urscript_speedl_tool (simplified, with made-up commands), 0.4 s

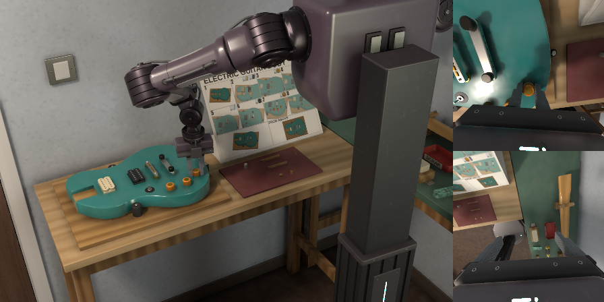R 487 636 1672, 0 100 0, 93 0 37, 110. L -129 967 1452, -1 100 1, 98 0 21, 23. Base. Camera 1045, -2 52 85, 100 3 0

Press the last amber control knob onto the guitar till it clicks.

right: speedl(in_tool([-0.001, 0.001, 0.000, 0.00, 0.00, 0.00]), a=5)
right: rq_move(0)
left: speedl(in_tool([0.000, 0.000, 0.000, 0.00, -0.01, 0.00]), a=5)
left: rq_move(173)
set_base([0.000, 0.000, 0.000])
